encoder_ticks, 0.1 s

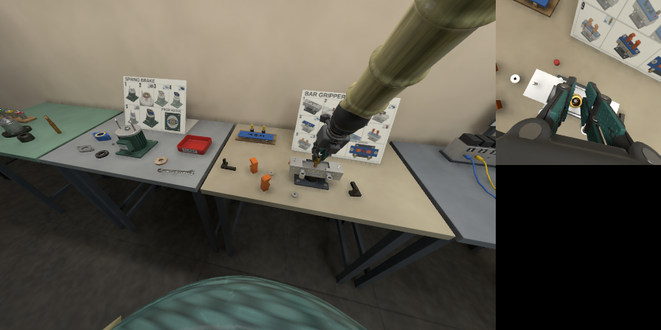R joints 162 -8 5 124 32 -12 151, 690 -125 140, 44 7 -89, 15 -99 0, 20. Torso joints 537. Base. Camera 131 20 532, 72 18 -67, 24 -97 0
3891,1952,2104,3455,2411,1906,3761,20,537,0,0,2048

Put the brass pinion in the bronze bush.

3886,1954,2105,3457,2412,1914,3760,0,537,0,0,2048
